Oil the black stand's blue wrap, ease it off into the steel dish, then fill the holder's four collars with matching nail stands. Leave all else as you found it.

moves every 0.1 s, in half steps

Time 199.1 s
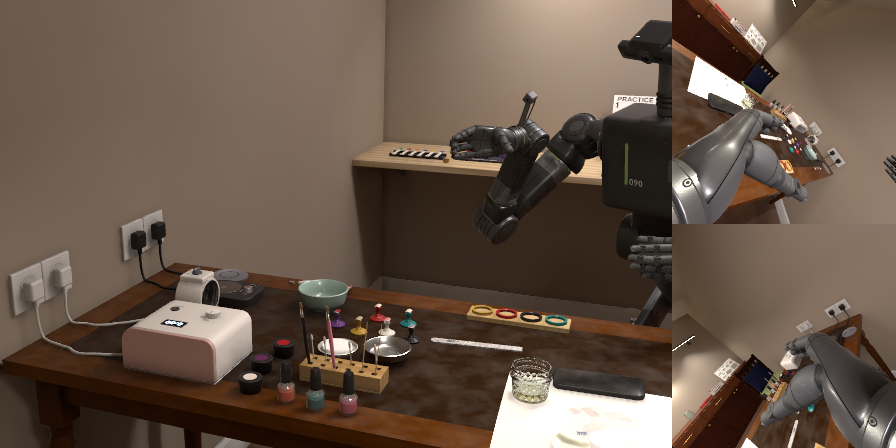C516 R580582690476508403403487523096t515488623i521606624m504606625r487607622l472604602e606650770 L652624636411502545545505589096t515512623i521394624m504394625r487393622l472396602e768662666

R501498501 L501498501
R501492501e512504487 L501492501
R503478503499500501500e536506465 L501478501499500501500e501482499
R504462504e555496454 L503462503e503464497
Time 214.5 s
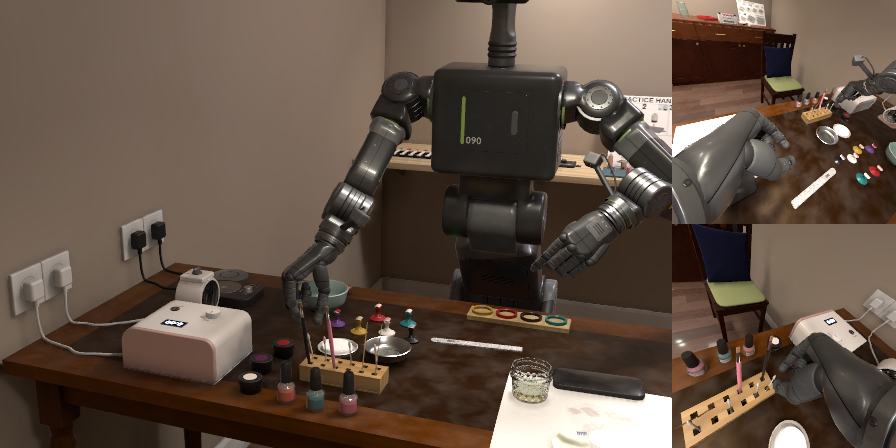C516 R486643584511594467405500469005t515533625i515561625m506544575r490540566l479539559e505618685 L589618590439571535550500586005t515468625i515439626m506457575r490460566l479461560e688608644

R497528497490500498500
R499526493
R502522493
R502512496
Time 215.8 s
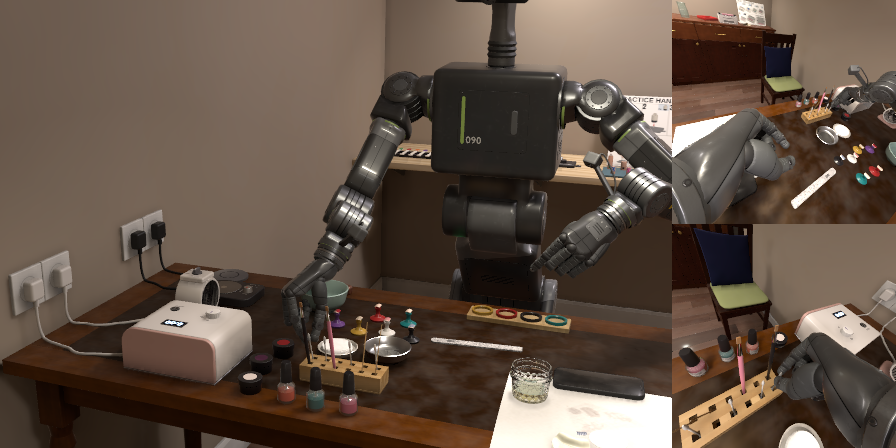C516 R487649582512592463405500469000t515538625i516556626m506543574r490540566l479539559e505619686 L589618590439571535550500586005t515468625i515439626m506457575r490460566l479461560e688608644

Rm500500501
Rm501500500
hold
Ri500498499
Rt500501499
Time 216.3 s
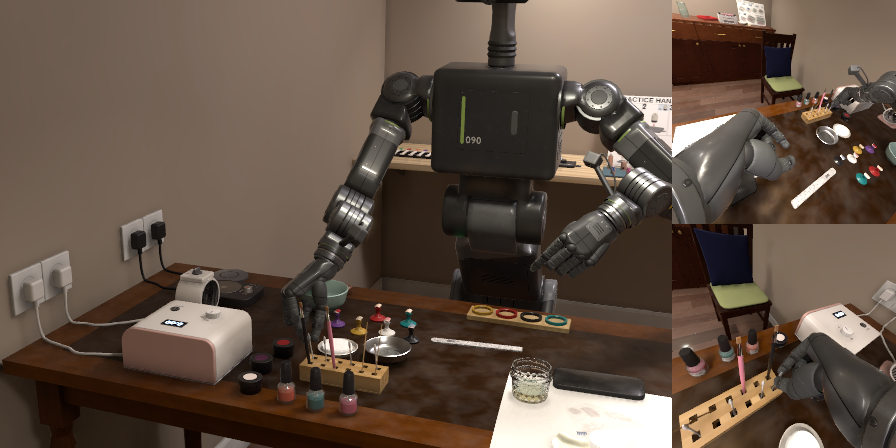C516 R487649582512592463405500469000t515538625i516556626m507543574r490540566l479539559e505619686 L589618590439571535550500586005t515468625i515439626m506457575r490460566l479461560e688608644

hold
hold
hold
R496476501 L501498501503498503500
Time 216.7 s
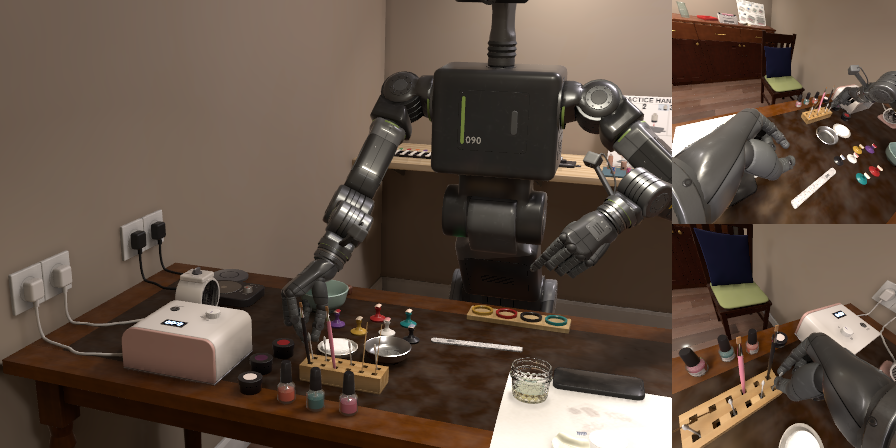C516 R487649582512592463405500469000t515538624i516556625m507543574r490540566l479539559e505619686 L589618590439571535550500586005t515468625i515439626m506457575r490460566l479461560e688608644

R494454502 L500498500502498506500
R498442507500496500500 L500500500504498507500
R505444514500490500500 L499500499505498512500
R518446527499478499500 L499500499506496513500
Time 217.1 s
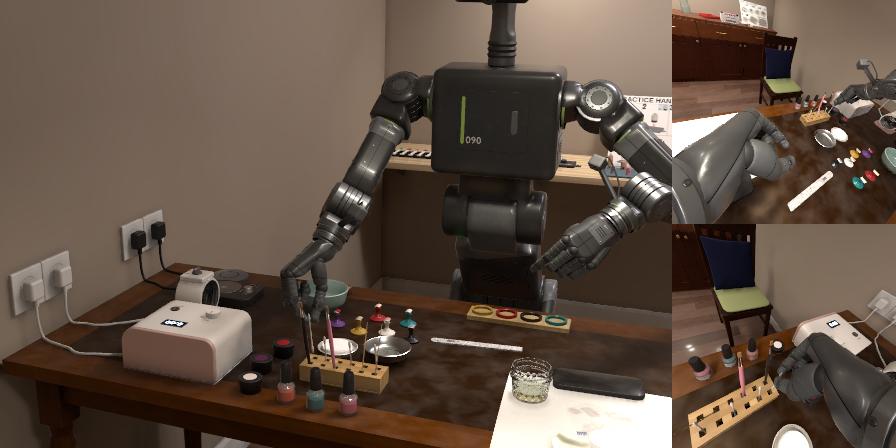C516 R487639583513592463406500466000t515538624i516555625m507543574r490540566l479539559e503618686 L589618590434566536549501587005t515468625i515439626m506457575r490460566l479461560e688610645

R532452536497470497500t501502500 L499502499506496513500
R542462532493468493500 L499502499508496515500
R548472521491468487500e483510529 L497502497506494516500
R550478512488468484500 L499502496506494516500
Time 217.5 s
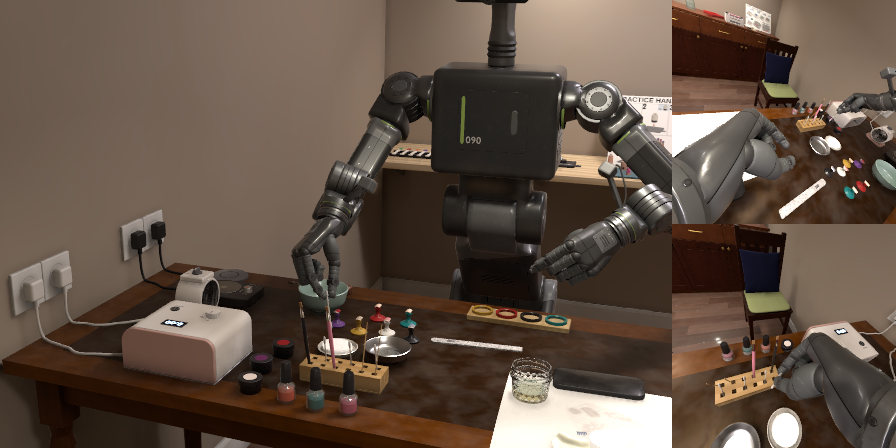C516 R496631589526590464416502446000t515538625i516556625m507543574r490540566l479539559e499620692 L589618589426556537546502589005t515468625i515439626m506457575r490460566l479461560e688613648

R551482506484470482500t500502499 L500504497508496515500
R549484504484472482500 L500502497506496516500
R549484504484472482500 L499502499506496516500
R551482503484472482500i500498500 L499502499508494515500
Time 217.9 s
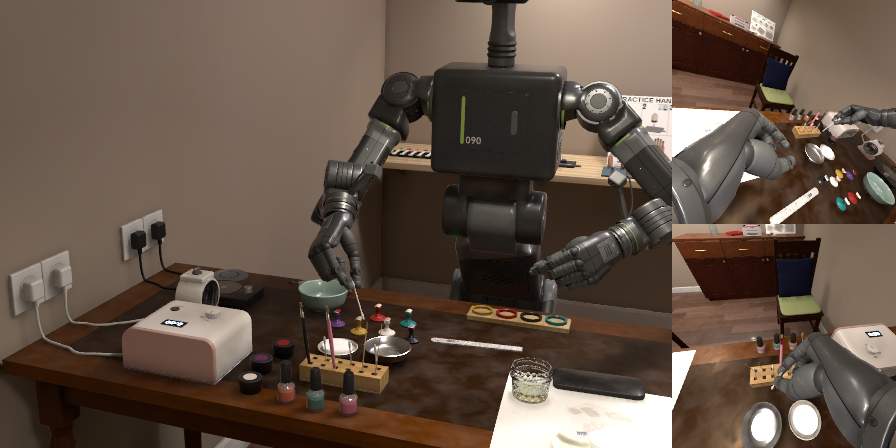C516 R506627590542582462428505430000t515538624i516556625m507543574r490540566l479539559e499623697 L589619588420547537543502590005t515468625i515439626m506457575r490460566l479461560e686617651

R549484504484472482500 L499500499508494515500
R551484503484472482500 L499502499505496514500
R551484503483472481500t500502500 L499502496505496514500
R552484502484474479500 L497502497508496515500
